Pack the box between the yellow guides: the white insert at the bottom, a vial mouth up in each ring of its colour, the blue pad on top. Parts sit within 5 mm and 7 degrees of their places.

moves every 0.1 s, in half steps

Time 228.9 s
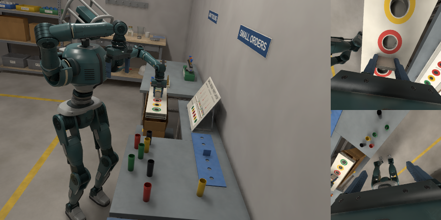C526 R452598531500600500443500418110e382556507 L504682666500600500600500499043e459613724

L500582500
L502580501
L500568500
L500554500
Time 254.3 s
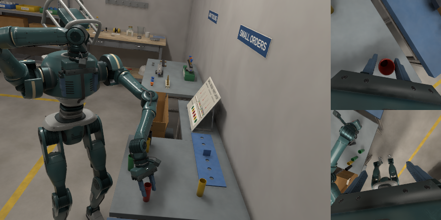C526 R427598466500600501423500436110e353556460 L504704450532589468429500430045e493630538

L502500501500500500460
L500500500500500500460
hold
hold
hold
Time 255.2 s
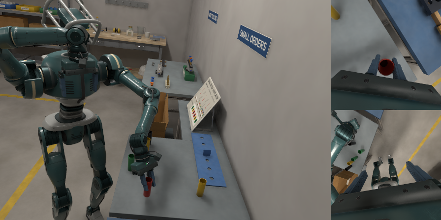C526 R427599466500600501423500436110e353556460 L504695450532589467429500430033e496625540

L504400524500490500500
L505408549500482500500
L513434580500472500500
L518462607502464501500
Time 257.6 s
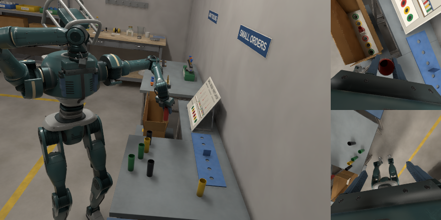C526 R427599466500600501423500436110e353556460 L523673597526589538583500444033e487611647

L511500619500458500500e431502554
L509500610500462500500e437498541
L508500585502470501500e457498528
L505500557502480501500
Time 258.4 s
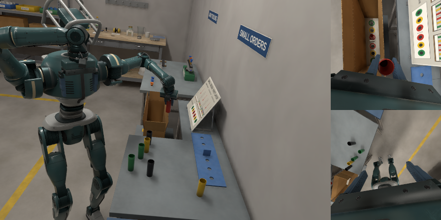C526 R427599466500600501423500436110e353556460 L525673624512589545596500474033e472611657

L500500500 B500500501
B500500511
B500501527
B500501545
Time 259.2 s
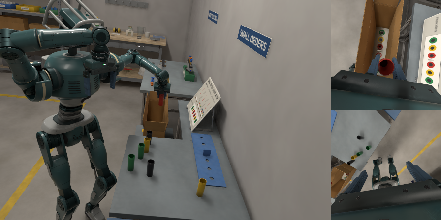C526 R444598476500600500437500423110e375556456 L511673649504589546600500492033e451611674

B500500527
hold
hold
hold
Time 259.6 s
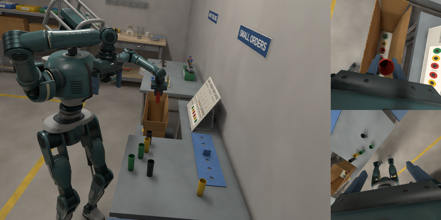C526 R450599480500600500442500419110e380556456 L505673658501589547600500499033e446611677

hold
hold
hold
hold
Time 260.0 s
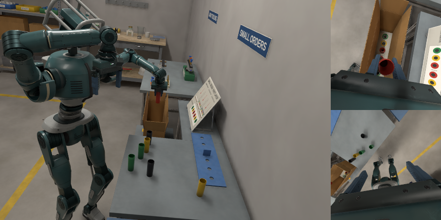C526 R450599480500600500442500419110e380556456 L505673658501588547600500499033e446611677

L497526503
L494556507500498500500
L496586505
L499608502e538504492
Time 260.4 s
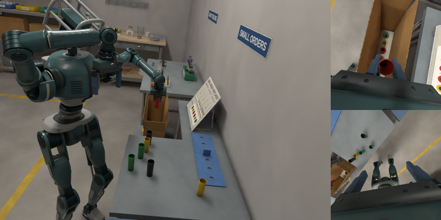C526 R450598480500600500442500419110e380556456 L504687659500588547600500500033e448610676

L500622500e552510485
Re500504500 L502622499e562512478
L502620499e580506466
L502620499e594508453
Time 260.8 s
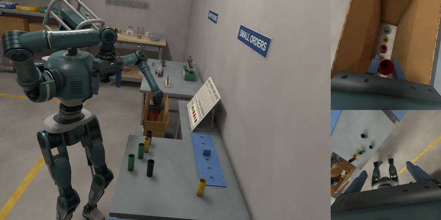C526 R450598480500600500442500419110e380556456 L504711659500588547600500500033e463612671

L501622498
L501622498
L501622498e571562432
L501620498e551578435
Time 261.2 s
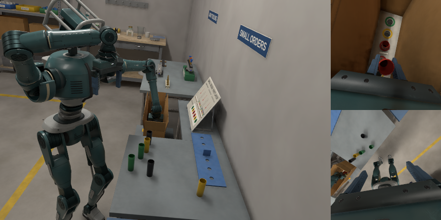C526 R450599480500600500442500419110e380556456 L505737659500588547600500499033e482621656

L497612497e539582434
L501598496
L502576499
L500554500
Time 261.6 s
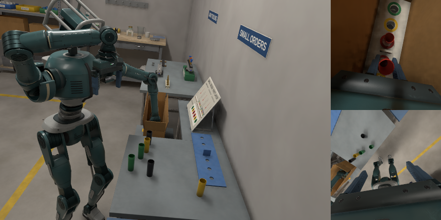C526 R450599480500600500442500419110e380556456 L504759659500588547600500499033e488638643

L501528498
hold
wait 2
L500500500
hold
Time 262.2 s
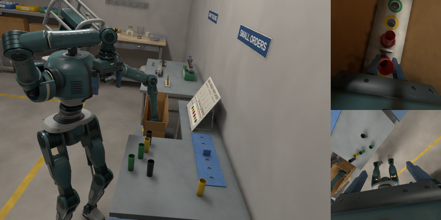C526 R450598480500600500442500419110e380556456 L504763659501588547600500499033e488641641

L498504499
L496512499
L498520499
L500520500
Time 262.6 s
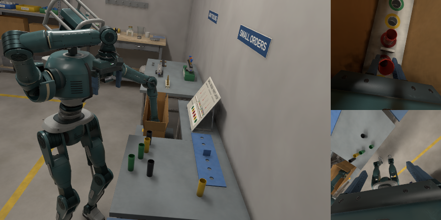C526 R450598480500600500442500419110e380556456 L504766659500588547600500499033e488643639

L500522500
L500524500
L500530500
L500532500
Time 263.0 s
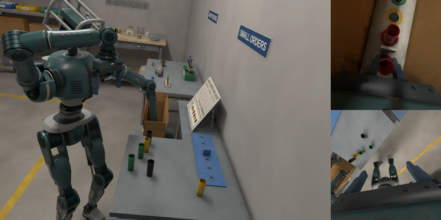C526 R450598480500600500442500419110e380556456 L504772659500588547600500499033e487649636

L498528499
L500520500
L500512500
hold
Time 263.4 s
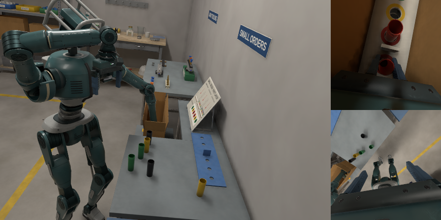C526 R450598480500600500442500419110e380556456 L504775659501588547600500499033e485653633

hold
L500502500500500500513
hold
hold
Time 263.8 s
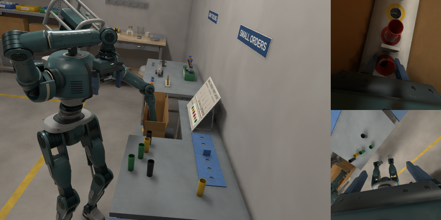C526 R450599480500600500442500419110e380556456 L504775659501588547600500499046e485654633

hold
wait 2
L500474500
L500444500500500500503
L499412502
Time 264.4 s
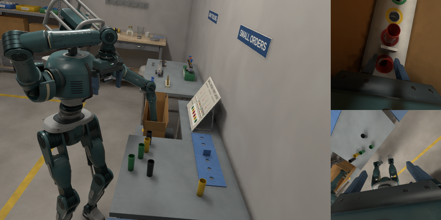C526 R450599480500600500442500419110e380556456 L504771659501588547600500499046e487647637

L499390502
L499374502
L500370500
L499370502
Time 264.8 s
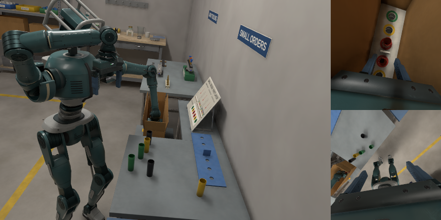C526 R450599480500600500442500419110e380556456 L504744659501589546600499499049e484625653

L499372502499500502503
L498372501
L498372501
L497370503
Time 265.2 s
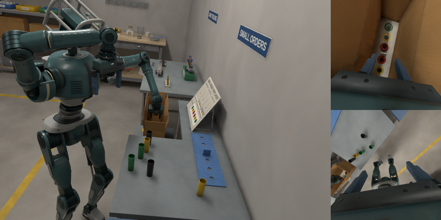C526 R450599480500600500442500419110e380556456 L504716658501589546600500499052e469610667

L498370499502498501500
L494376484500494500500
L490386462498488501503
L485416427493478502500
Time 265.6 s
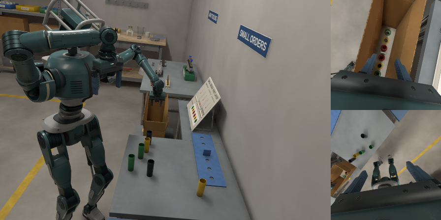C526 R450598480500600500442500419110e380556456 L503689654499589545600499504054e455603673

L479450395491470502500
L477480375490466499500
L474496368490462499500
L474500368488462499500
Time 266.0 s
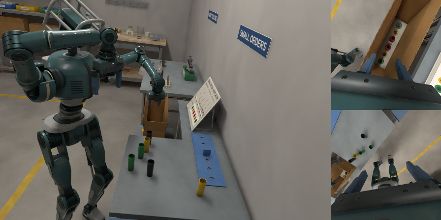C526 R450598480500600500442500419110e380556456 L498683629490592537596499528055e466608669

L476500369488462497500
L476502369489462495500
L477502367489462495500
L476502369489462495500e572526429
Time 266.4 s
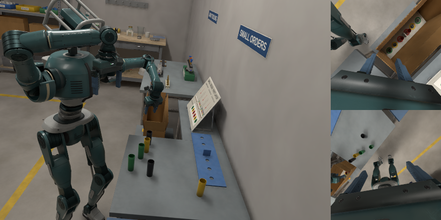C526 R450598480500600500442500419110e380556456 L493683601485595526584499554055e482615657

L478500369489462495503e568520421
L480500370490462493500e563518416
L478502369492462492500
L478500369492462492500
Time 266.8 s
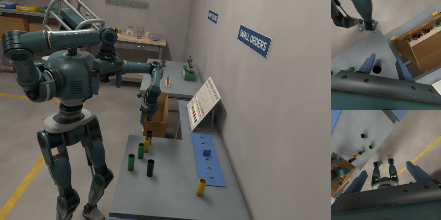C526 R450599480500600500442500419110e380556456 L488684572484598515566499575058e496619638

L478500369492462492500
L480502372493462490500
L480500370493462490500
L482500370493462490500
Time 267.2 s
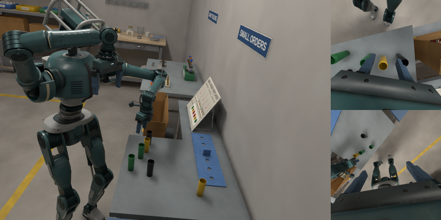C526 R450598480500600500442500419110e380556456 L484684544488599507542499591058e504624614

L482500370495462488500
L481500372495464488500
L481502374495464488503
L484510379497464489500
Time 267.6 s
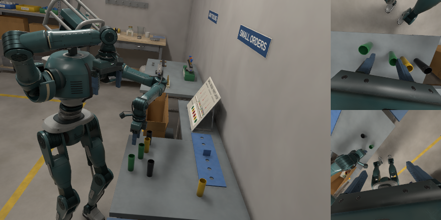C526 R450598480500600500442500419110e380556456 L479684516495600501516499599061e503627587

L486520394499468489500
L493534436498480493500
L500542477
L504530499
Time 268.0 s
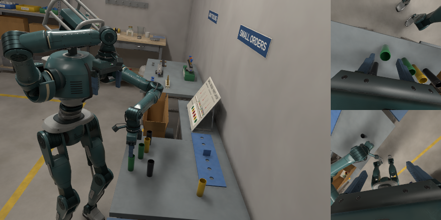C526 R450599480500600500442500419110e380556456 L477690501500600500500500600061e498630573

L503512503500500500500
L502502501
hold
L500502500
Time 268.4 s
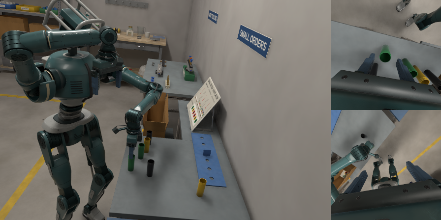C526 R450599480500600500442500419110e380556456 L477692501500600500500500600061e498631573

L501514498
L501530498
L501544498e494514498
L501550498500500500485
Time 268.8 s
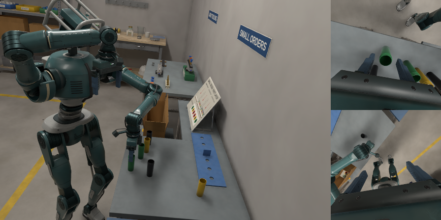C526 R450598480500600500442500419110e380556456 L477698501500600501500499600061e497633572

L501544498
L500532500
L502516501
hold
